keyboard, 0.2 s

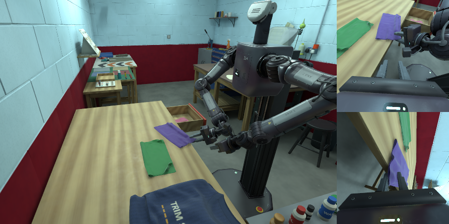R 151 649 994, -87 44 22, -42 -90 10, 24. L 246 585 823, -44 62 65, 83 0 56, 29. Base. Camera 1463, 0 42 91, 100 0 0

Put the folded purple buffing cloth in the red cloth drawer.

R> x24
